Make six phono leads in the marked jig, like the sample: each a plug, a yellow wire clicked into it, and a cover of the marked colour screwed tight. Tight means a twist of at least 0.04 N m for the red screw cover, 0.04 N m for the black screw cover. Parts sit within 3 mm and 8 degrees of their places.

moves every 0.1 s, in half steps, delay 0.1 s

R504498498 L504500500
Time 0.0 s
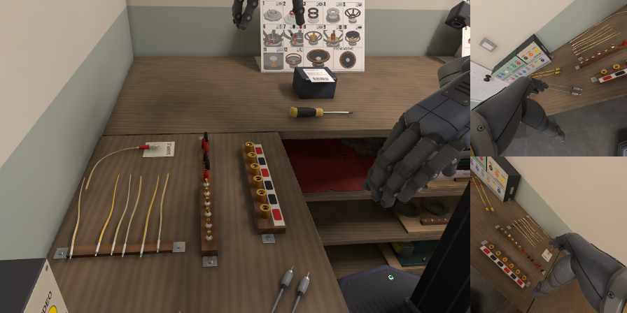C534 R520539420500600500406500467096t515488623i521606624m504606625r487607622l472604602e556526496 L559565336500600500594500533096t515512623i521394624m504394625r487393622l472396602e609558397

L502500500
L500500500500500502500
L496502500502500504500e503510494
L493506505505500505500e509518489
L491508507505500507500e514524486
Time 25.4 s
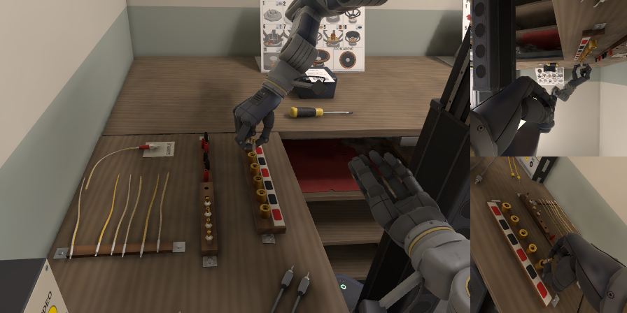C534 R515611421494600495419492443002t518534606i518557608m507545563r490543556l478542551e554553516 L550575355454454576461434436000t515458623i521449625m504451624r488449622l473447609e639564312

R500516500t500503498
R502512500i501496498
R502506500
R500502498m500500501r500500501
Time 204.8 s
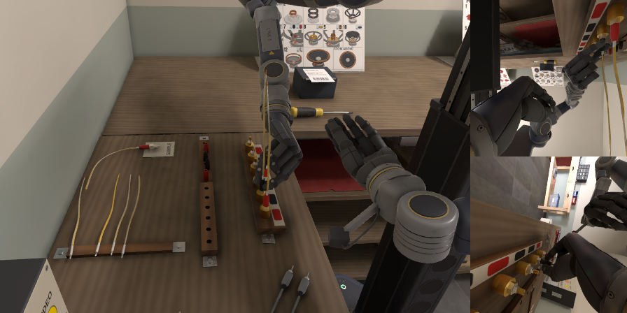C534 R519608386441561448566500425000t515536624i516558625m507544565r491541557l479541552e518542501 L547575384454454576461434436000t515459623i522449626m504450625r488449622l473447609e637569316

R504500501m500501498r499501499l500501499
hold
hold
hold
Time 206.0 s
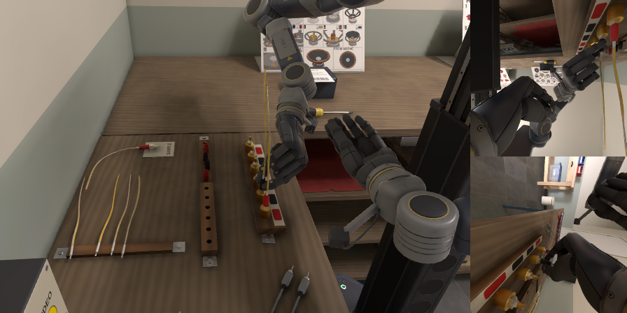C534 R520608387432561460550500413000t515536624i516558625m507545562r490542556l478542551e524553501 L547575384454454576461434436000t515459623i522449626m504450625r488449622l473447609e637569316

R499496504500466500500t500499500i500501500r500499500
R495496507500436500500t500497500i499502500r500499500
R491498507500418500500t500496500i499503500
R491500507500412500500t500497500
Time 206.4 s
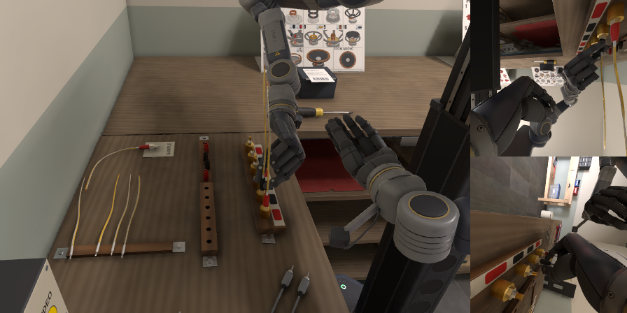C534 R519607387444561445570500429003t515534624i516560626m507545562r490541556l478542551e519541502 L547575384454454576461434436000t515459623i522449626m504450625r488449622l473447609e637569316

R491500505500410500500m500500502r500500501l500499501
R490498503500404500500m500498503r500499502l500498502
R490498499502400500500t500499500m500499505l500499504
R490500497502398500500i500501499r500500504l501499503
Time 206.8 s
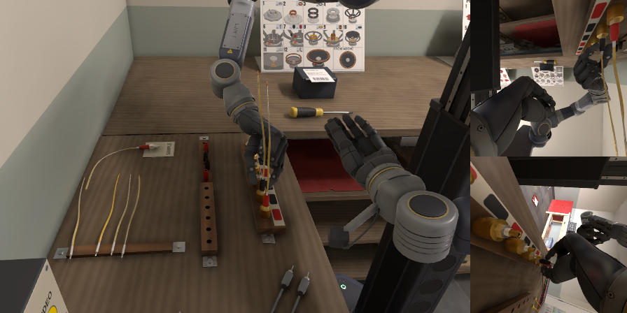C534 R519607387491561421599501490007t515532624i515563626m507544564r490541557l478541552e506530490 L547575384454454576461434436000t515459623i522449626m504450625r488449622l473447609e637569316

R489500493500396500500m499500503r500500504
R493500491500396500500m499500506l501498503e458506330
R495502489502398500500r500500502e480506323 Le497498494
R497502488502398500500m500500505r500500502l501499502e502512324
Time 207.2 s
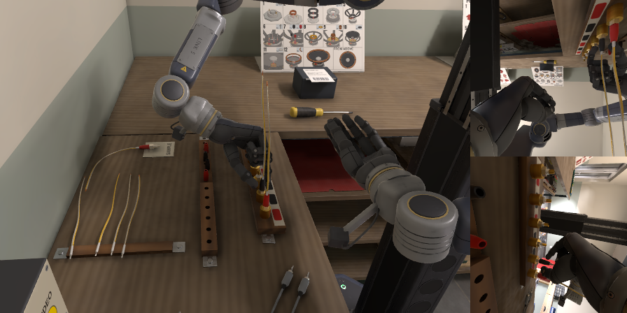C534 R517607387549561438578501563008t515531624i515563625m506543569r490540561l479539556e495531458 L547575384454454576461434436000t515459623i522449626m504450625r488449622l473447609e637569316

R500502488502410500500r500500502l500500502
R503500494500448500500r500500502
R504500501500484500500r500500502
Rr500500502l500501501
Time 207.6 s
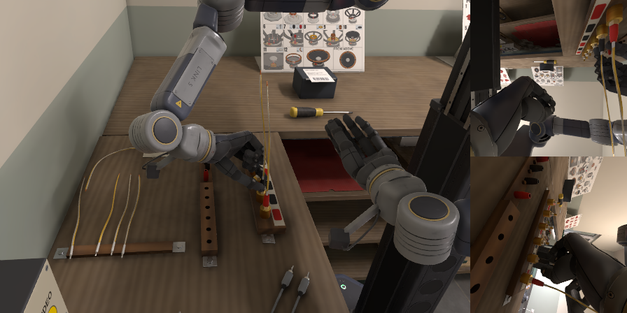C534 R517607386576561478528500596008t515531624i515564625m506543574r490540564l478538558e496532430 L547575383454453576461434436000t515459623i522449626m504450625r488449622l473447609e637569315

hold
hold
hold
R504502500
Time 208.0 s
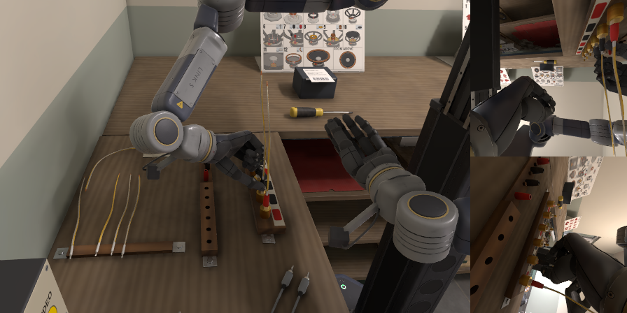C534 R517607387576562478528500596008t515531624i515564625m506543574r490540566l478539559e497532429 L547575384454454576461434436000t515459623i522449626m504450625r488449622l473447609e637569315

hold
hold
Rt501501500
Rt500504500i500497500
hold
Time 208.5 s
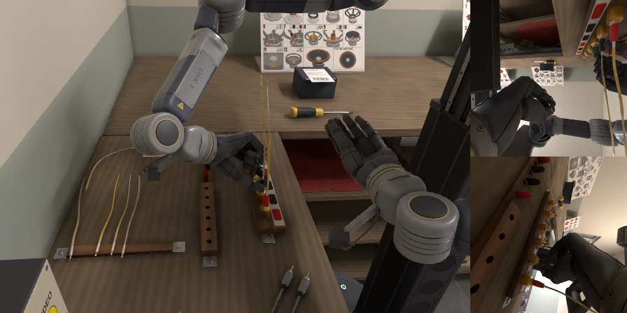C534 R518607386576562478528500596008t515531624i515564625m506543574r490540566l478539559e497532429 L547575384454454576461434436000t515459623i522449626m504450625r488449622l473447609e637569315

R504500503500506500500t500504500i500497500
R505502507498542500500t500504500i500497500
R508502513498582500500t500504500i500497500
R508500517500600500500t501500500i500496500e495490666
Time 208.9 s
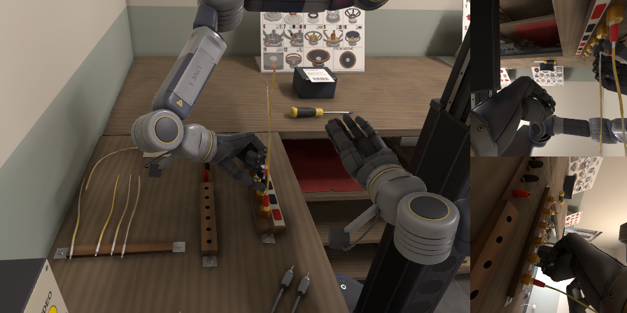C534 R518608386572562468540500592001t515535624i516561625m506543574r490540566l478539559e495533435 L547575383454453576461434436000t515459623i522449626m504450625r488449622l473447609e637569315

R512498515500604500500t501503499i500498499e513486666
R515498510500604500500t502508497i501494498m500500497r500500497l501500498
R517498506500604498500t502510497
R517498504500604498500t502510497i501494498m500500497r500500497l501501497
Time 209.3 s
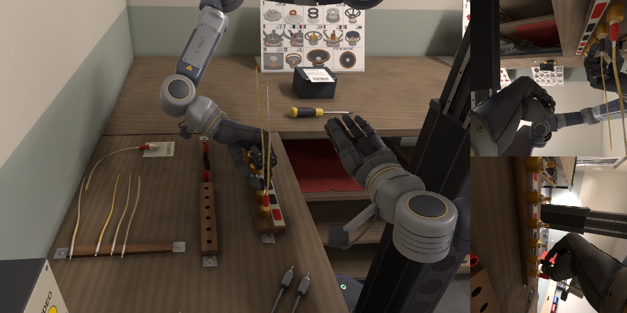C534 R518608387529562427593501538000t514535624i516558625m506543574r490540565l478539559e497530471 L547575384454454576461434436000t515459623i522449626m504450625r488449622l473447609e637568315

R517498504500602500500m500500497r500500497
R516498500498596500500m500500497l501500498
R516498496498590500500m500500497r500500497l500500498
R513498494500584500500m500500497l500500498
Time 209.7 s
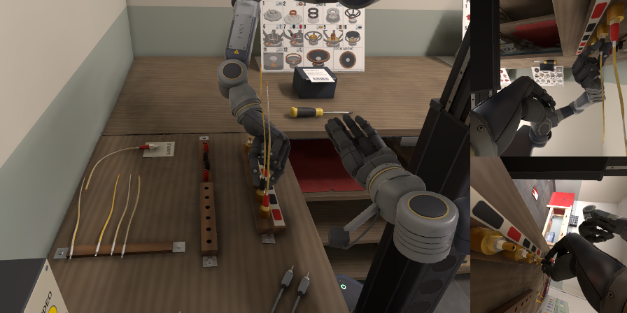C534 R519608387471561427593500464000t514536624i516558625m506544569r490540561l479540556e512533497 L547575384454454576461434436000t515459623i522449626m504450625r488449622l473447609e637569315

R511498493500580500500m500500497r500501497l500500498
R509498493498574500500e562610510
R508498497500546500500m500500497r500501498l500501498e553586505
R506498501502516500500t502507498i501495499e522532501
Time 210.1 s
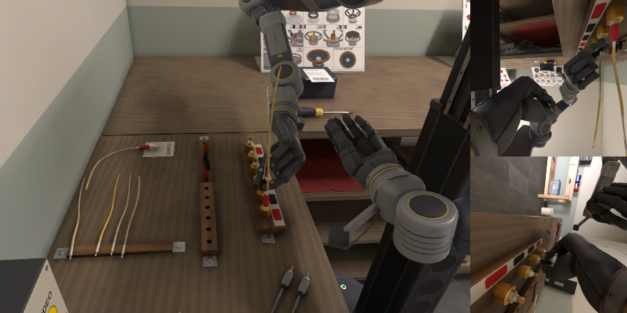C534 R519608386435561455556499417000t515537624i516559625m507544566r490541558l479540553e523550502 L547575384454454576461434436000t515459623i522449626m504450625r488449622l473447609e637569315

Rt501504499i500497499m500501499r499501499
Ri500496499m500501501r499501501l500500501
Rt501503499i500496499m500500501l500500501
Rt500501500i500499500r501500500
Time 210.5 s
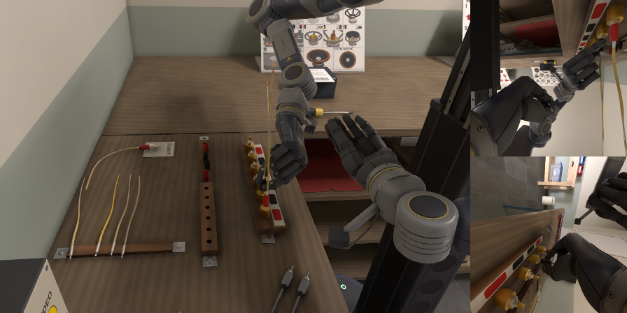C534 R520608387432562461550500413000t515537624i516560625m507544564r490542557l478541552e526554502 L547575384454454576461434436000t515459623i522449626m504450625r488449622l473447609e637568315

R502496502500494500500t500499500i500501500m500499499l500500499
R500496504500464500500t500498500i500502500
R495498507498432500500t500497500i500503500
R491498507500416500500i500503500
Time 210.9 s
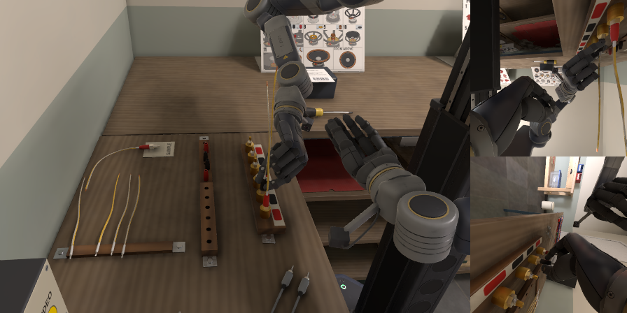C534 R520607387437562453560500420002t515535624i516561625m507544564r491542557l478541552e522548502 L547575384454454576461434436000t515459623i522449626m504450625r488449622l473447609e637568315

R489498507500412500500t500497500i500501500m500500502r500499502l500500501
R489498505500410500500m500500504r499499504l500500503
R488500503500404500500t501498500l501499503
R490500499500398500500m499500507l500499502
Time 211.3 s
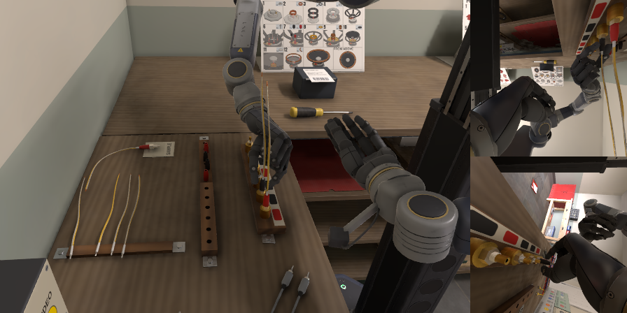C534 R519607387478561424596500473006t515532624i516564625m507543566r491541559l478541553e509529493 L547575384454454576461434436000t515459623i522449626m504450625r488449622l473447609e637568315

R490500497500398500500t500499500r500500502l501498503
R489500493500398500500m500500505r500500502
R491500491502396500500r500500502l501499503
R495502489502396502500r500500502
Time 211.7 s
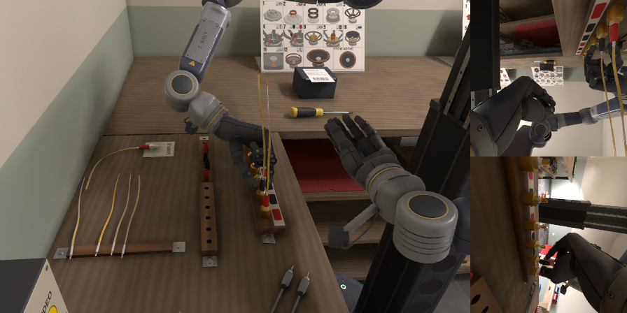C534 R518607387537561430588500547007t515531624i516563626m506543573r490541563l479539557e496529466 L547575384454454576461434436000t515459623i522449626m504450625r488449622l473447609e637568315

R497502488500398502500r500500502
R501502490500414500500r500500502l500501501e519510361
R503502496502454500500e516500417
R504502501502486500500
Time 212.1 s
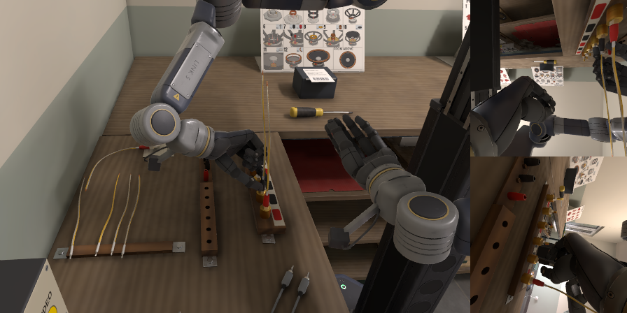C534 R518607386574561473534501594007t515531624i516563625m507543574r490541565l479539559e496531432 L547575383454453576461434436000t515459623i522449626m504450625r488449622l473447609e637568315

hold
hold
hold
hold
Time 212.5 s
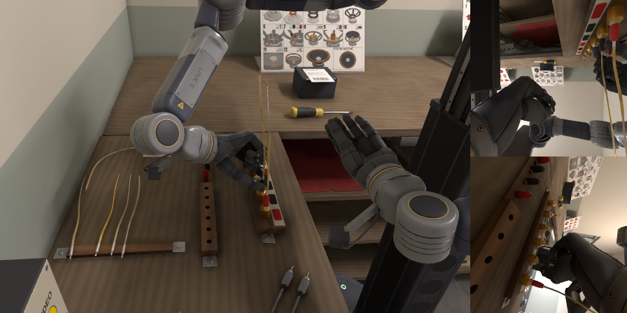C534 R518607386576561478528500596007t515531624i516563625m507543574r490541566l479539559e497531428 L547575384454454576461434436000t515459623i522449626m504450625r488449622l473447609e637568315

Rt500505500i500495500
R500500502498500502500
R500500502t500505500i500495500
R502500504500508500500t500504500i501495500
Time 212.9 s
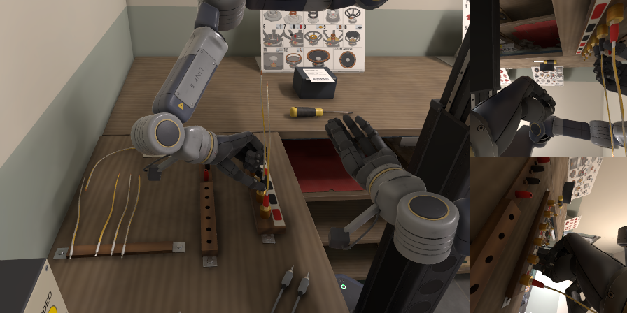C534 R518607386576562478528500596002t515534624i516560626m507543574r490541566l479539559e497531428 L547575383454454576461434436000t515459623i522449626m504450625r488449622l473447609e637568315

R505502507500544500500t500502499i500497499
R508504513498582500500t501506498i501493498m500500499r500500499l500500499
R508502515498598500500t502509497i501491497m500500497r500500497l501500497
R512500513500602498500i501492497
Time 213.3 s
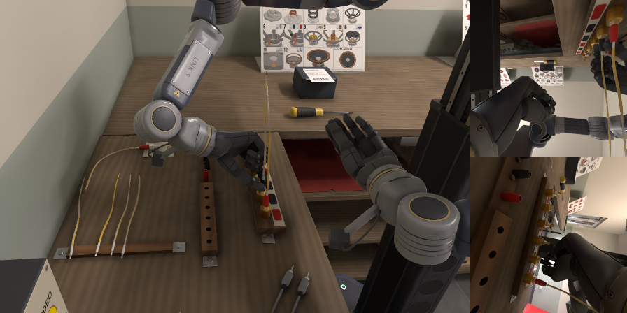C534 R518608386565562455557501582000t514535624i516558626m507543574r490541566l479539559e494530443 L547575383454453576461434436000t515459623i522449626m504450625r488449622l473447609e637568315

R513500510500604498500t503509497i502491497m500500497r500500497l501501497e533494665
R515500506500604500500i501492497m500500497r500500497e550494655
R517500504500604500500m500500497l500500498e562498637
R516500502498602500500t503509498m500500497r500500497l500500498
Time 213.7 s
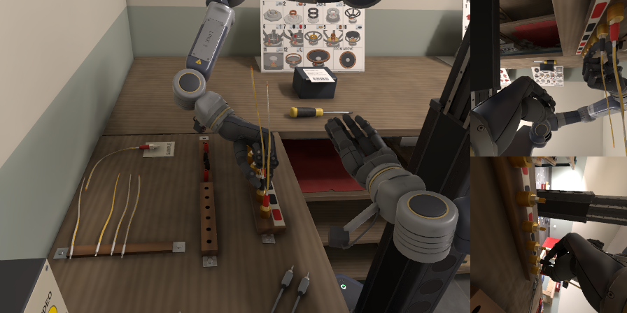C534 R519608387515562423598500519000t514536624i516557625m507543570r490541562l479540555e500529478 L547575384454454576461434436000t515459623i522449626m504450625r488449622l473447609e637568315

R514500500500596500500
R514500496500592500500m500500497r500501497l500501498
R511500493498590500500
R511500493498588500500m500500497r500501498l500501498
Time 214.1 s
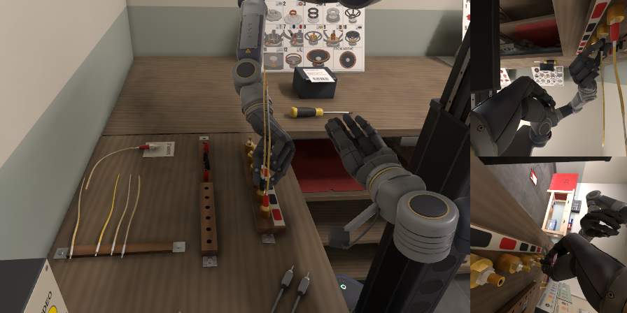C534 R519608387459561433586500448000t514536624i516557625m507544566r490541559l479540553e514534499 L547575384454454576461434436000t515459623i522449626m504450625r488449622l473447609e637569315

R509500495500572500500
R506498497502538500500
R502500500m500501499r499501499
hold
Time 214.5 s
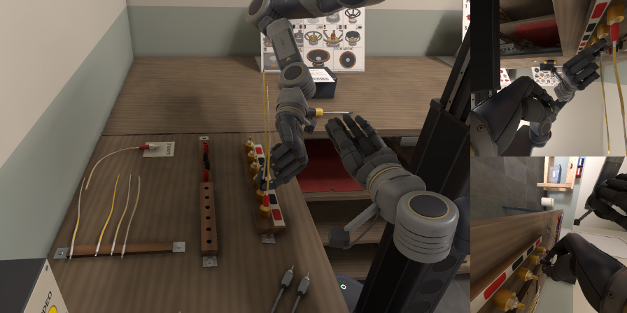C534 R520608387432561460550500413000t514536624i516558625m507544564r490542557l478541551e525554502 L547575384454454576461434436000t515459623i522449626m504450625r488449622l473447609e637569315

hold
hold
R502498502t501504499i500496499
R500498502500494500500t500499500i500501500
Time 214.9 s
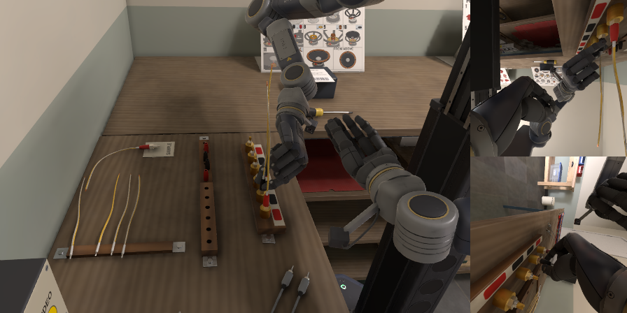C534 R520608387432561461550500413000t514536624i516558625m507545563r490542556l478541551e525554502 L547575384454454576461434436000t515459623i522449626m504450625r488449622l473447609e637569315

R499498504500464500500t500498500i500501500
R495498507500432500500t500497500i500502500
R491498509500416500500t500496500i499504500
R491498507500412500500
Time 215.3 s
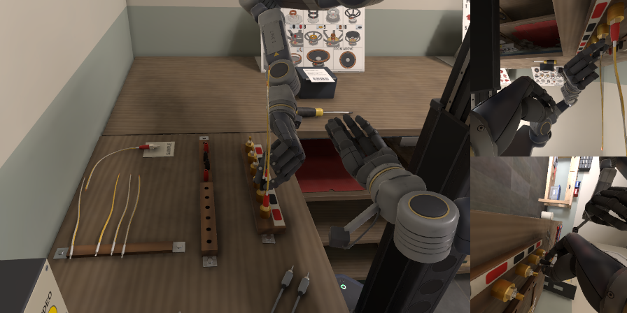C534 R520608387444561444571500430003t514534624i516560626m507545563r490542556l478541551e518541501 L547575384454454576461434436000t515459623i522449626m504450625r488449622l473447609e637569315

R491498505500410500500i500502500m500500502r500499502l500499501
R488498503500404500500t501499500m500499505r500500503l500500503
R488498500500398500500m500499504r500499503l500499503
R489500495500396500500m499499507r500499506l501498505
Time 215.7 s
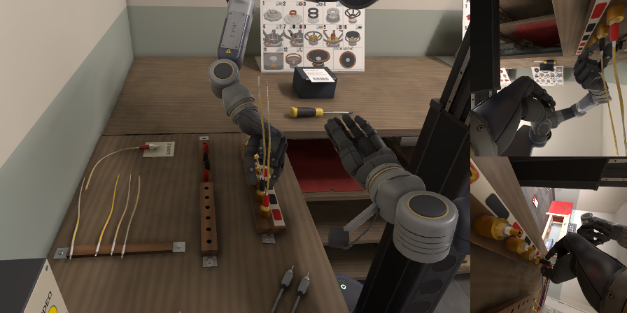C534 R519607387493561421600501491008t514531624i515563626m507544565r490542558l478541552e505528488 L547575384454454576461434436000t515459623i522449626m504450625r488449622l473447609e637569315

R491500493500398500500l501499504
R493500491502398500500m500500505r500499504l500500503
R495502489502398500500r500500502l500500502
R496502486500396500500m500501502r500500502
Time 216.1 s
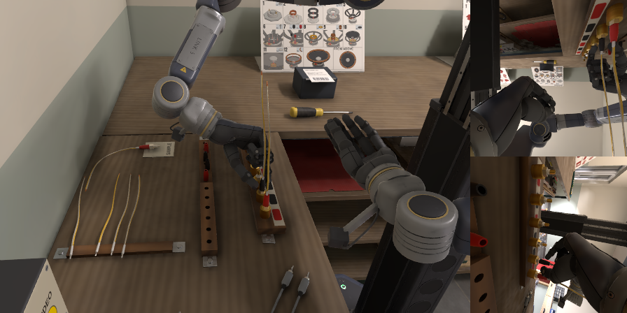C534 R518607387550561439577501564007t515531624i516563626m506543572r490540564l478540557e494530457 L547575384454454576461434436000t515459623i522449626m504450625r488449622l473447609e637569315

R501500490500412500500l501500501e518508357
R503500496502454500500l501500501e516498419
hold
R503502506500498502500
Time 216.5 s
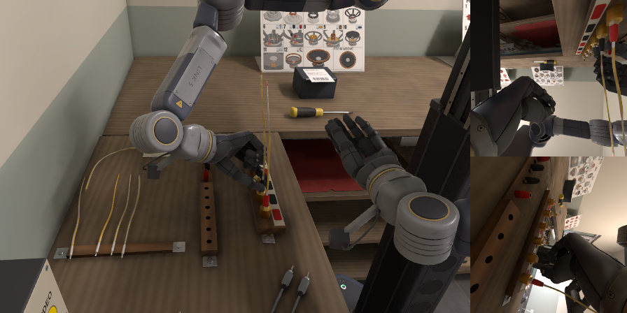C534 R518607386576561477529500596008t515531624i516563626m506544574r490540566l479539559e497531429 L547575383454453576461434436000t515459623i522449626m504450625r488449622l473447609e637568315

hold
hold
Rt500505500i500494500
R504500500498500500500
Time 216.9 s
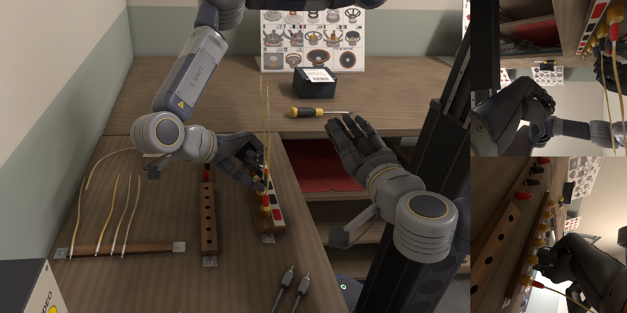C534 R518607387575562478528500596008t515531624i516563626m506544574r490540566l479539559e497531428 L547575384454454576461434436000t515459623i522449626m504450625r488449622l473447609e637568315

Rt500505500i501494500
R500502504500508500500t500505500i501493500
R503504508500544500500t501503499i501495499
R508504513498582500500t501507497i501491496m500500497r500500498l500500498
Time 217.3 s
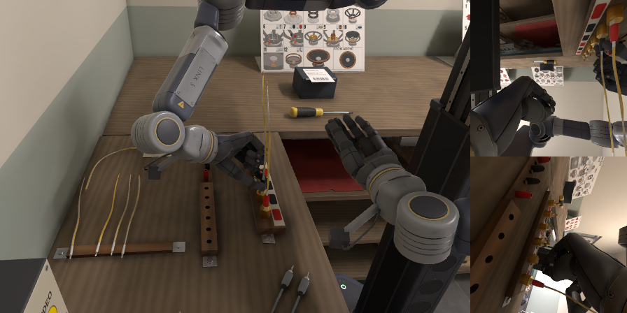C534 R518607386575562476530500595001t515535625i516558627m506544574r490540566l479539559e496531430 L547575383454454576461434436000t515459623i522449626m504450625r488449622l473447609e637568315

R510502515498600498500t502509497i502490495r500500497
R512500513500602498500t503513497i502489496m500500497r500500497l501500497
R513498510500602500500i502489497m500500497r500500497e533492663
R515500506500604500500m500500497r500500497l501501498e549492653
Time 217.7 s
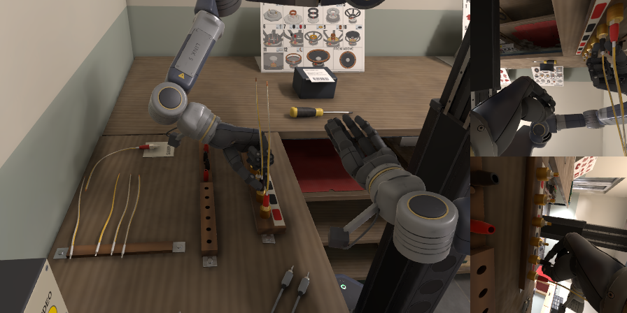C534 R518608387543561434583500555000t514535624i516556626m506544571r490540563l479539557e495531462 L547575384454454576461434436000t515459623i522449626m504450625r488449622l473447609e637568315

R517500504500604498500i502487496m500500497r500500497l500500498e564500639
R516500502500602498500
R516500500500596500500m500500497r500501497l500500498
R514500496500592500500
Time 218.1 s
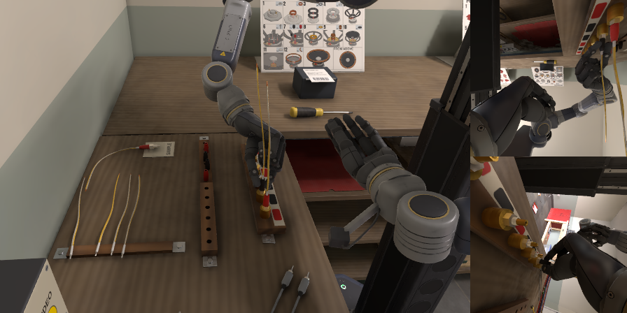C534 R519608387485561422598500481000t514536625i516557627m506544568r490540560l479540554e508531492 L547575384454454576461434436000t515459623i522449626m504450625r488449622l473447609e637568315

R511500493500588500500t504511497m500500497r500501498l500501498
R509500493498582500500
R509500495500572500500m500501498r500501498l500501498e572618513
R506500497502542500500
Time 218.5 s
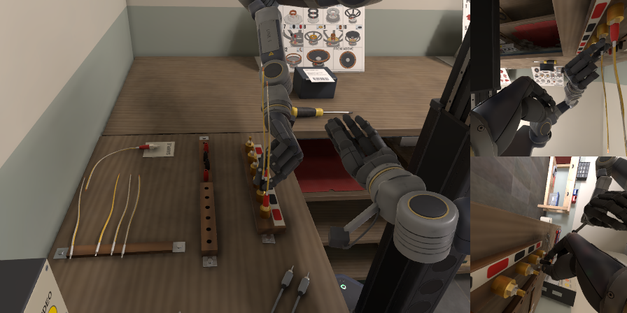C534 R519608386440561448565499424000t514536625i516557627m506544564r490541558l478540552e521545502 L547575384454454576461434436000t515459623i522449626m504450625r488449622l473447609e637568315

R504500501502514500500t503510497i501489496r500501499l500501499
Rt504511497i501488496
Rr499501500
hold
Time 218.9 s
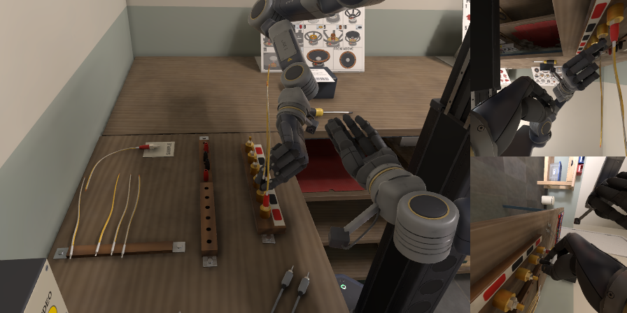C534 R520608386432562461549500413000t514536625i516557626m506545563r490542556l478542551e527555502 L547575384454454576461434436000t515459623i522449626m504450625r488449622l473447609e637569315

Rt502507498i501492498
Rt500501500i500498500r501500500
R500498502500486500500t500498500i500501500
R497498504500450502500t500497500i500502499
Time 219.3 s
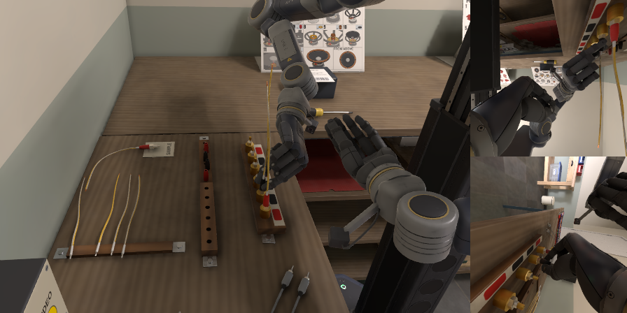C534 R520608387432562461549500413001t514536625i516558627m506545563r490543556l478542551e527555502 L547575384454454576461434436000t515459623i522449626m504450625r488449622l473447609e637569315

R493498507500422502500t501496500i500503499
R489498509500412500500t501495500i499508499m500500502r500499501l500499501
R489498507500410498500t501496499i499511498m500499505r499500503
R488498503500406500500t500499499i499507497m500499507r499499504l501498505
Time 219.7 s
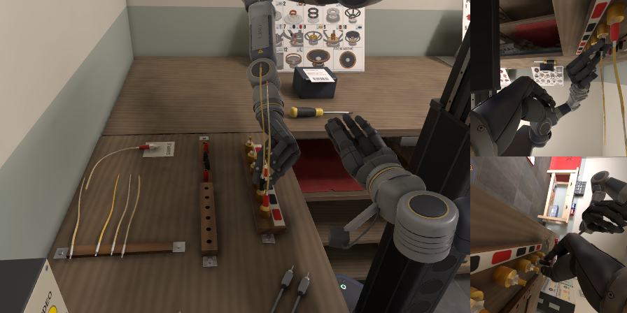C534 R519608387458561433585500447006t515531625i515560627m506545564r491542556l478541551e514534499 L547575384454454576461434436000t515459623i522449626m504450625r488449622l473447609e637569315

R488498501500402500500i500502499m500500504l501499503
R488498500500398500500i500498500m500501503r500497504l501499506
R487500496500396500500m500500502r500498504
R489500491500396502500m500500502
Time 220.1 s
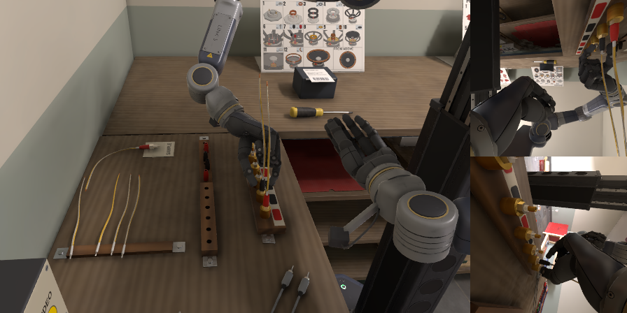C534 R518607388514561422598500518010t515530624i515565625m506544570r490541561l479539556e500527478 L547575384454454576461434436000t515459623i522449626m504450625r488449622l473447609e637569315

R493500489500398502500i500499500m500500502r500500502l500500502
R494502487500398500500m500500502r500500502e496510327
R496502486500398500500
R501500490500428502500m500500501r500501501
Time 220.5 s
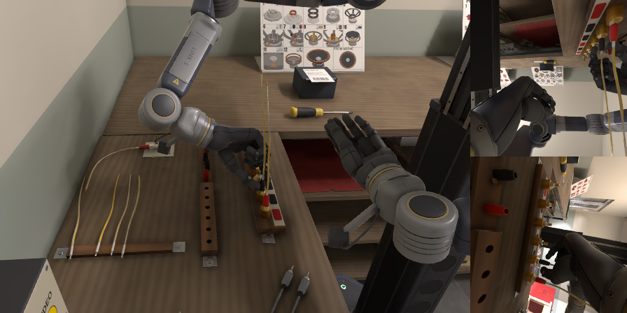C534 R517607387565561454557501582009t515530624i515564625m507544572r490539565l478539559e494529443 L547575384454454576461434436000t515459623i522449626m504450625r488449622l473447609e637568315

R504502498502470502500m500499501
R502502504
hold
hold
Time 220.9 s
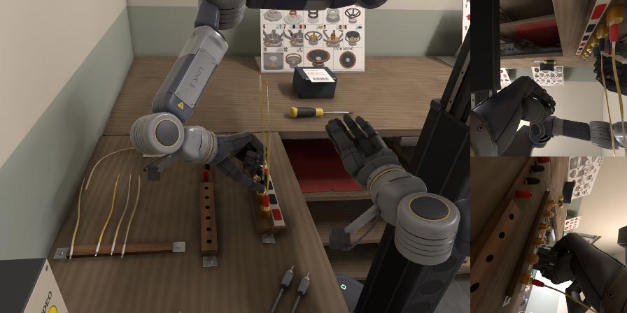C534 R518607386576562478528500596009t515530624i515564625m507543574r490540566l478539560e497530428 L547575383454454576461434436000t515459623i522449626m504450625r488449622l473447609e637568315

hold
Rt500504500i500496500
hold
Rt500504500i500496500
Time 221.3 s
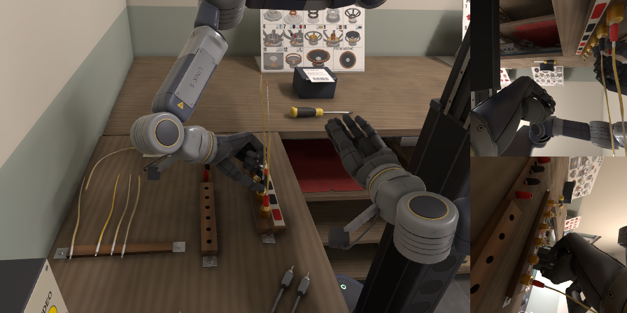C534 R518607386575562478528500596007t515531624i515563625m507543574r490540566l478539560e497530428 L547575383454454576461434436000t515459623i522449626m504450625r488449622l473447609e637568315

R502500504498506500500t500504500i500496500
R505502507498542500500t500504500i500496500
R508502513500582500500t500502500i500499500
R508502517500600498500t501503499i501496499l500500499e490492659
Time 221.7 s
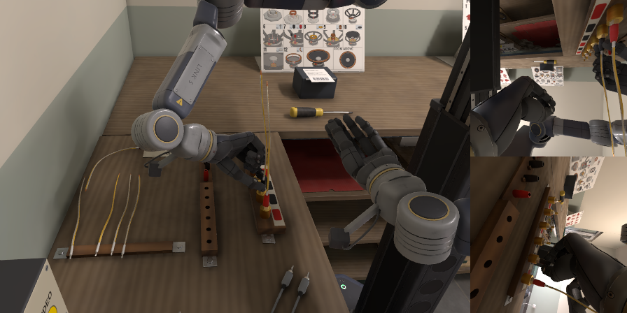C534 R518608386572562468541501591001t515535624i516559626m507543574r490540566l478539560e495530434 L547575383454453576461434436000t515459623i522449626m504450625r488449622l473447609e637568315

R512500515498602498500t502507497i501492497m500500497r500500497l501500497e509488664
R515498510500604500500t502508497
R515498506500604500500t502509497i501492497m500500497r500500497l501501497
R515498504500602498500m500500497r500500497l501500497
